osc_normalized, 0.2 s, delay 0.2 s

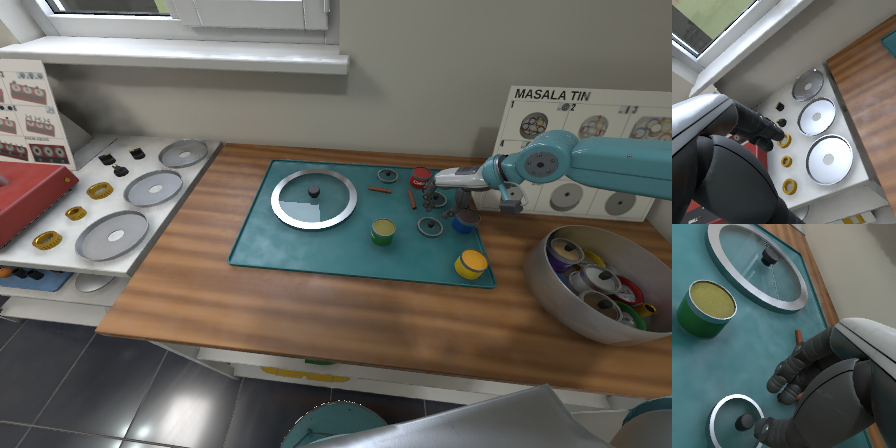R 502 -328 76, 3 2 -100, 80 60 4, 23, tips 15 28 124, 24 66 125, 6 66 125. L 387 416 398, 0 0 -100, -100 0 0, 96, tips 15 12 123, 21 -106 124, 4 -106 125. Base. Head -11 50. Camera 169 -15 494, 62 -13 -77, -20 -98 0

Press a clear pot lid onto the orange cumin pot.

[0.000, -0.004, -0.113, 0.014, -0.002, 0.014, 0.52, 0.000, 0.000, 0.000, 0.000, 0.000, 0.000, 0.000, 0.000, 0.000, 0.000, 0.000, 0.000, 0.000, 0.000, 0.000, -1.00, 0.000, 0.000, 0.000, 0.000, 0.000, 0.000, 0.000, 0.000, 0.000, 0.000, 0.000, 0.000, 0.000, 0.000]
